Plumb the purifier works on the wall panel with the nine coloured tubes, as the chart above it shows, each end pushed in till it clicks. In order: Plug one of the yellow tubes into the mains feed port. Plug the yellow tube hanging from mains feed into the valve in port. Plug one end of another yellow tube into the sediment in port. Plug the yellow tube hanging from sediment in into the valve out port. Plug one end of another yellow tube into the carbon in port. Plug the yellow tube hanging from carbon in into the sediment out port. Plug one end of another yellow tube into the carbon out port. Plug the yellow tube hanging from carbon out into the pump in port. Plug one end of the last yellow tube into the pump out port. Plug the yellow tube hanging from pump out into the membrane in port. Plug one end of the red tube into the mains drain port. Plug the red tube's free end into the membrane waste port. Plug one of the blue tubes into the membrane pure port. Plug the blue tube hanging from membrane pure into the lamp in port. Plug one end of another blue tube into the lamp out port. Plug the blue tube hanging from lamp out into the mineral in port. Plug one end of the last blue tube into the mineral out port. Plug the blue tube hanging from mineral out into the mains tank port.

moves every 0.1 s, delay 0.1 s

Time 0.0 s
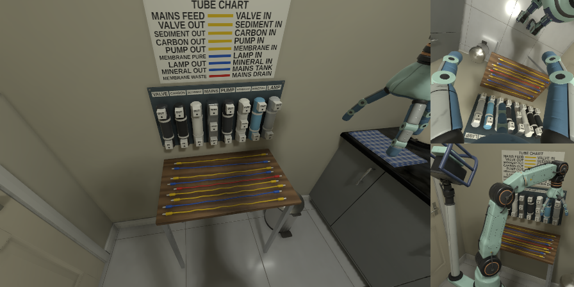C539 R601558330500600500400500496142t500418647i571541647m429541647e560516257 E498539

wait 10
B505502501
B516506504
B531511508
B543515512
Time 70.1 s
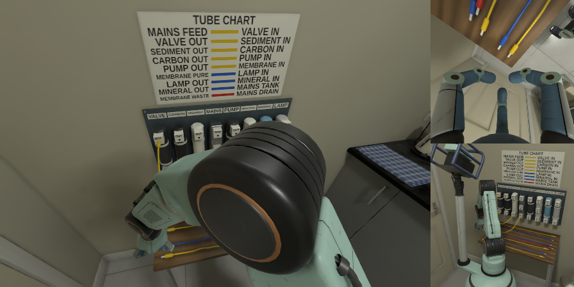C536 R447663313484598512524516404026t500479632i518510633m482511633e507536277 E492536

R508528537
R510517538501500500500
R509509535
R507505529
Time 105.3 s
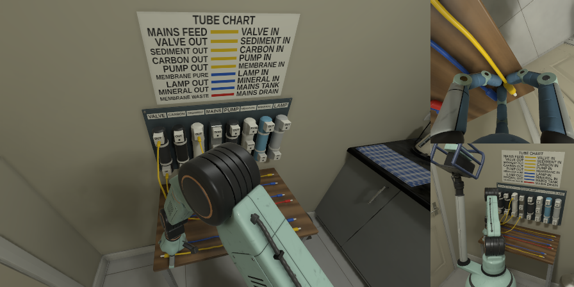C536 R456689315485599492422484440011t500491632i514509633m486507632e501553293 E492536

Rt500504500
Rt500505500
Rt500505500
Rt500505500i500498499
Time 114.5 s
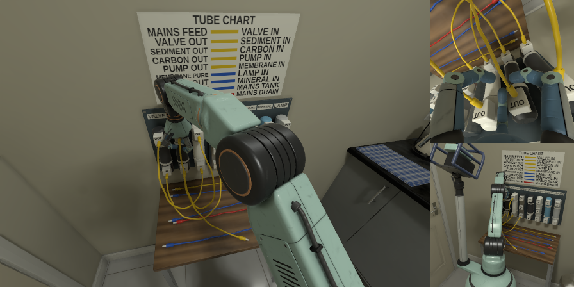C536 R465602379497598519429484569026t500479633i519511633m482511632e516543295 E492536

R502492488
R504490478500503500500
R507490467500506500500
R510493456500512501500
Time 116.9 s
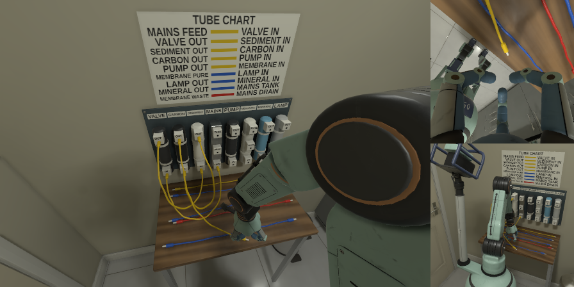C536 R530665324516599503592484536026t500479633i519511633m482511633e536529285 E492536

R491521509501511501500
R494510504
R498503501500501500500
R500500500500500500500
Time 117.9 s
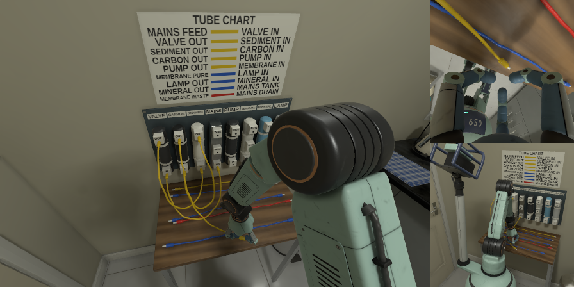C536 R526674327513599500596487524026t500479633i519511633m482511633e534534292 E492536

R496519503490493514500
R495523504490492516500
R495522504493494513500
R497519502496497507500
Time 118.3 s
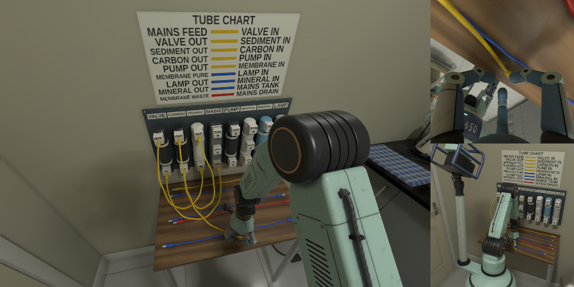C536 R524683328494599487594510534026t500479633i519511633m482511633e537541301 E492536

R498514500
R499510500
hold
hold
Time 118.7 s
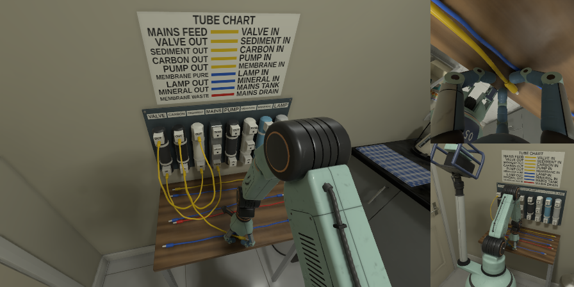C536 R523687328492599485593512534026t500479633i519511633m482511633e537545305 E492536

hold
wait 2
R501499500t500505500i496497500m505497500
R501498500
Ri496497500
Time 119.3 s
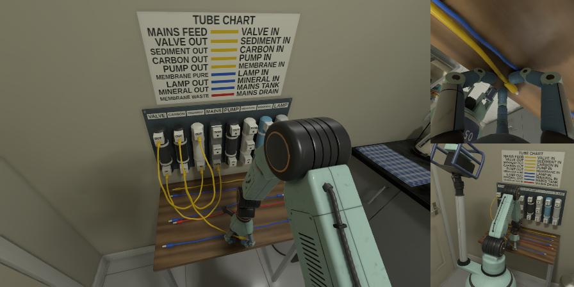C536 R524687328492599485593512534020t500483633i516509633m485509633e537545304 E492536

Rt500504500i495498500m505497500
Rt500504500i495498500m505497500
Rt500504500i499500500m501499500
Rt500505500i500500499m500500499
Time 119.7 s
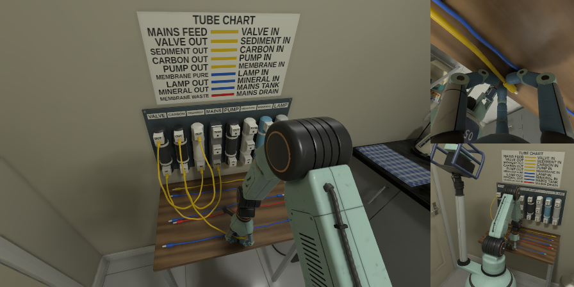C536 R524687328492599485593512534012t500487633i514508634m488506634e537545304 E492536

R501501500t500505500
Rt500505499
Rt500505500
Rt500505500
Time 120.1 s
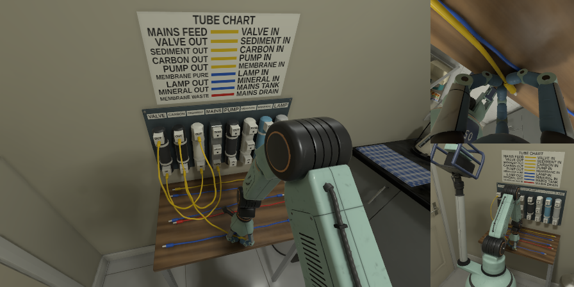C536 R524687328492599485593512534009t500493633i514508633m487507633e537545304 E492536

Rt500505500
Rt500506499
Rt500512490i484490488m516491488
Rt500521479i472483472m528485472
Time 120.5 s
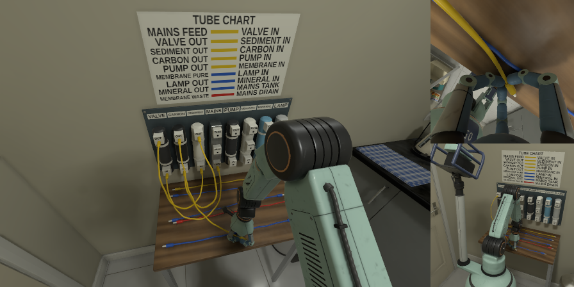C536 R524687328492599485593512534004t500498633i513510632m490505631e537545304 E492536

Rt500523475i470480465m529484466
Rt500521478i472481469m527485470
Rt500518483i476482475m523487476
Rt500515487i479485481m520489481
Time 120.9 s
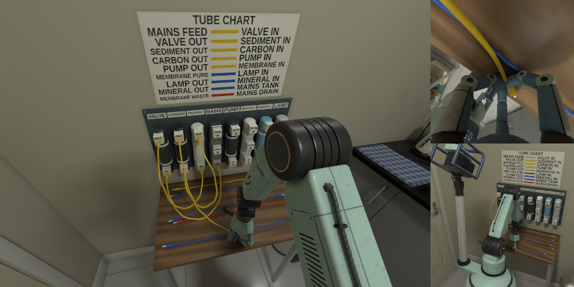C536 R524687328492599485593512534000t500499631i511510631m492504631e537545304 E492536

Rt500512490i483487486m516491486
hold
R500497500t500513489i482487485m517491485
R500494500500499500500
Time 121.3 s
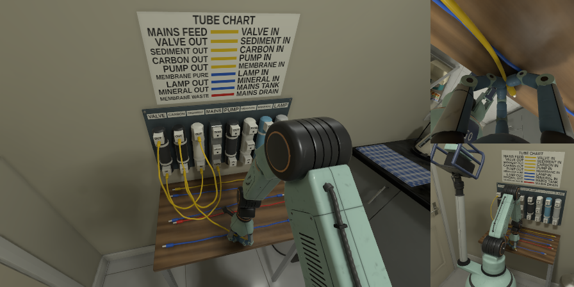C536 R524687328492599485593512534001t500498632i511509632m492504631e537544304 E492536

R501489503501496500500
R503484507502492500500
R505481513503485499500
R507480518503479498500
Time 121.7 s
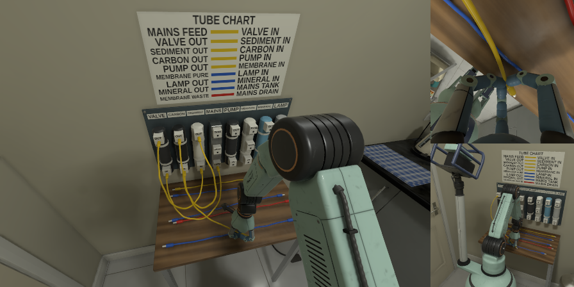C536 R525680331494599487588511546001t500498632i511509632m492504631e538541301 E492536

R509480522504475498500
R510480525505472498500
R510480526506470498500t500515487i480486482m519490483
R509481526506470498500t500517484i477484477m522488478
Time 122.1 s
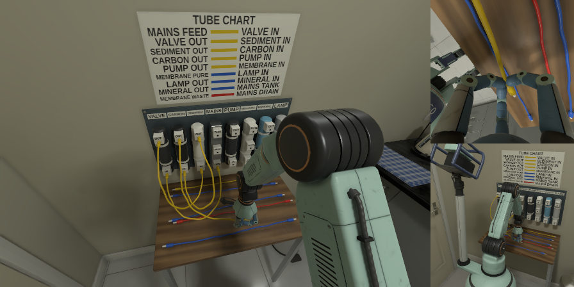C536 R529672342501600494562504578001t500499632i511509632m492504631e540537297 E492536

R508481526505471498500t500520481i474482473m525487474
R508481527505470498500t500517484i477484478m522488478
R508481528506470498500t500520481i474482473m525487474
R507482528506471498500t500522478i472481468m527485469
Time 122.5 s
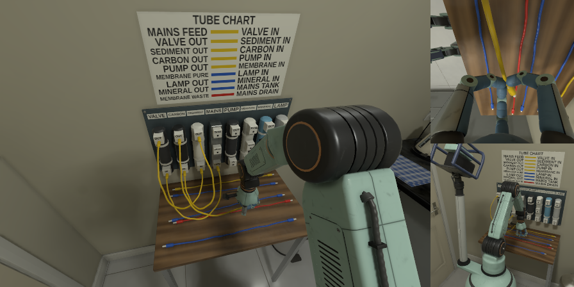C536 R533663354504600503521496598000t500499632i511510632m492504631e542535295 E492536

R506483528506470498500
R504484528506470498500t500519482i475482474m524487474
R500485529505471498500t500516486i478484480m521489480
R497486530505470498500
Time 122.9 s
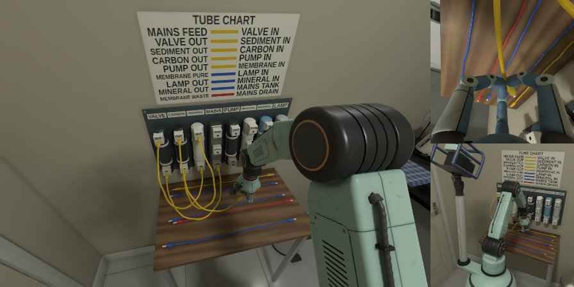C536 R534656367503599514477488597000t500499632i511510632m492504631e543535295 E492536

R493488530506470498500t500513489i482486485m517491485
R489489529506471498500i481486484
R487490527506473498500t500514488
R487491524505477498500m518491484
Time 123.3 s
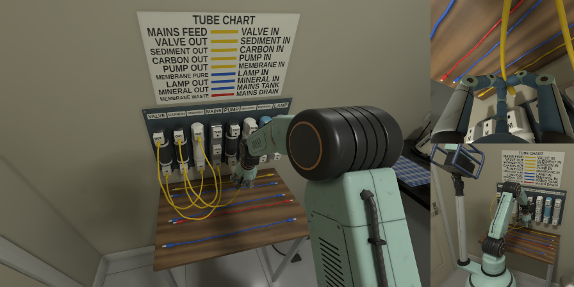C536 R530651379498598522438482577001t500499632i511510632m492504632e543537297 E492536

R490494518503484499500
R493496512502490500500
R497497506501495500500
R499499501501498500500
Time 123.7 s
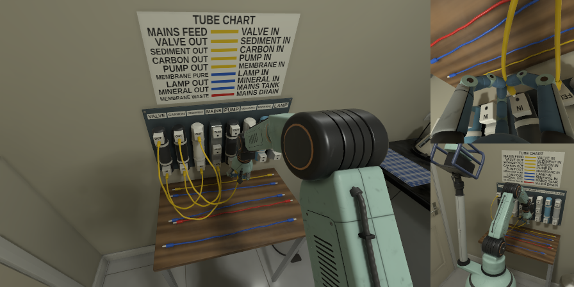C536 R527649385495597524426480564001t500499632i511510632m492504632e542539299 E492536

hold
hold
hold
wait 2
R500499505499499500500
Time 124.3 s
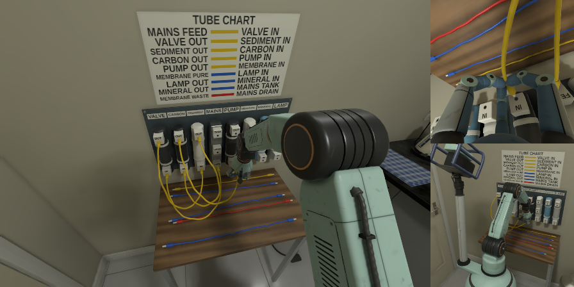C536 R527649385495597525426480564001t500499632i511510632m492504632e542538299 E492536

R499498510497497500500
R499499511
R499500509
R499500508
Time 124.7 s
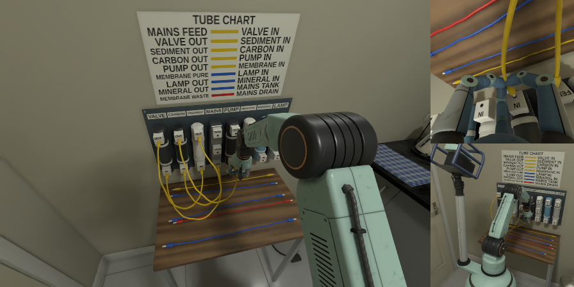C536 R526649389495597522424482562001t500499632i511510632m492504632e542541302 E492536

R499500508
R498500508
R498499510t500516486i479485481m519490482
R497499514t500519483i476484476m523488477
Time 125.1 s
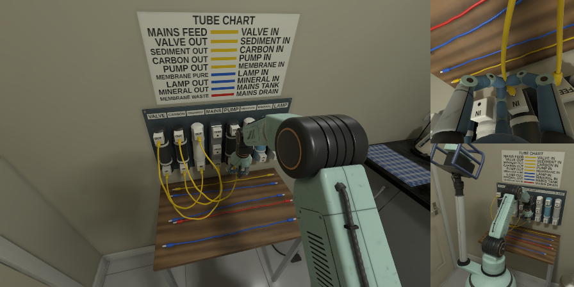C536 R526649392495597522424482562001t500498633i511509633m492503632e541544304 E492536

R497500515t500521480i473482472m525487473
R497499518t500523476i471481466m528486467
R496499519t500526473i469480462m530486463
R497499517t500528469i467480456m531485457
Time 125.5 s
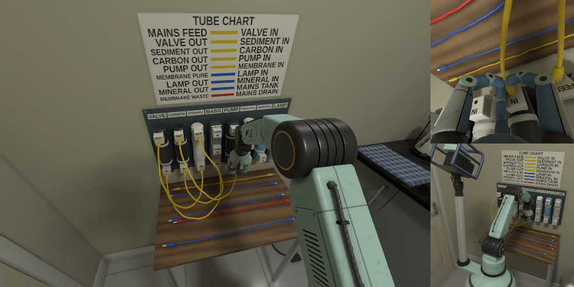C536 R525649396495598521424482562001t500496633i511507633m492501632e541546308 E492536

R498499515
R499499508
R501499501
R502499497i468481457
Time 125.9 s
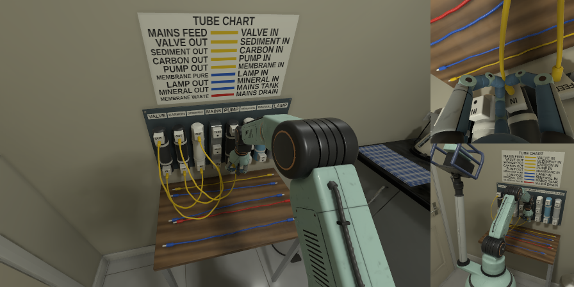C536 R525649394494597523424481562000t500497632i511507632m492501632e541545305 E492536

R502499495t500528470
Ri468479457m531485457
Rt500527470
R500500498m532484457
hold
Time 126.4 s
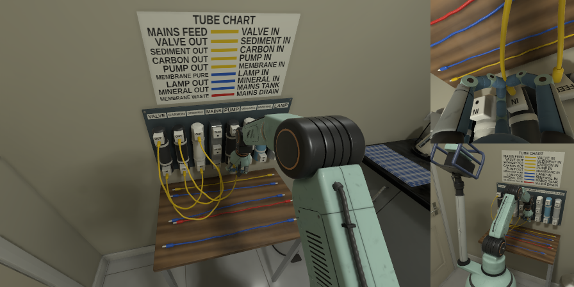C536 R526649393495597523424481562000t500499632i510509632m492503632e541544304 E492536

Rt500526471i468478458m531484458
Rt500517481i474482471m525487471
Rt500497494i491491490m507498491
Rt500482501i506500500m492507500
Rt500480501i508503501m489509501
Rt500481502i509503501m488511503
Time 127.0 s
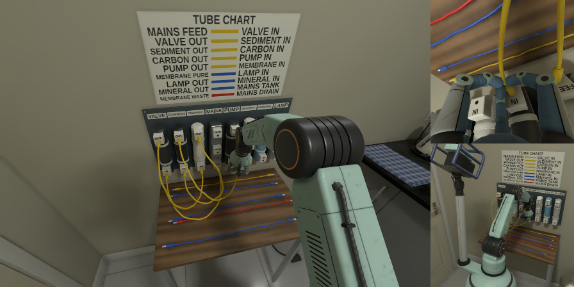C536 R526649393495597522424481563015t500485632i514510632m487505631e541544304 E492536

Rt500493501i508502501m490509503
Rt500499500i502500500m494506501
Rt500502500
Rt500502500i498499500
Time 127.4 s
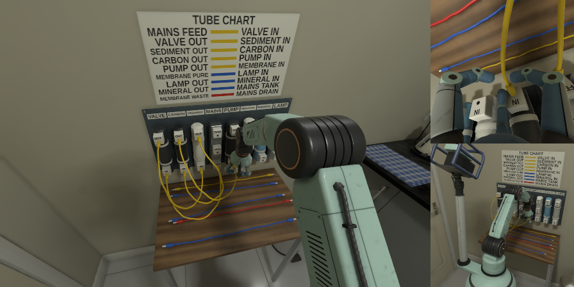C536 R526649392495597522424481562031t500478633i520511633m477512633e541544304 E492536

Rm501503501
R500498498m502502501
R501496495m503501500
R502491492m504500500
R505486489500501500500m505499499
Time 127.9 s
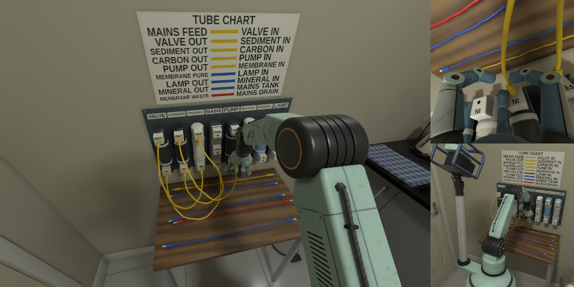C536 R526648391494597522424481562029t500479633i518510633m478514634e542542302 E492536

R512479485500505501500m503498499
R520474484500510503500m502497499
R531472485500516505500
R541476488500522507500
